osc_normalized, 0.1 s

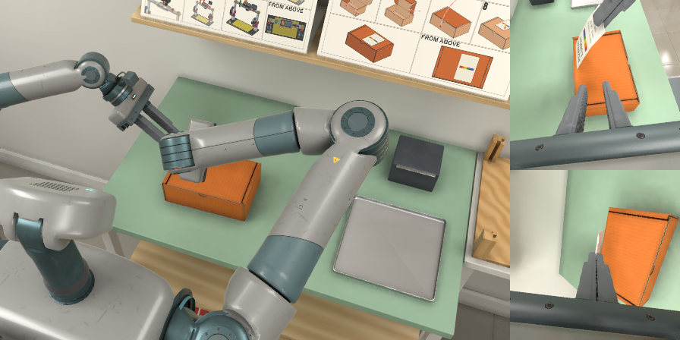R 555 -21 188, 70 4 -72, -71 -4 -70, 0. L 578 99 147, 4 -71 -71, -100 -5 0, 27. Base. Camera -221 -387 1157, 60 20 -78, 34 -94 1

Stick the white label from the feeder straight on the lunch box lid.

[-0.005, 0.000, -0.039, 0.000, 0.000, 0.000, 1.00, 0.000, 0.000, 0.000, 0.000, 0.000, 0.000, 0.58, 0.000, 0.000, 0.000]
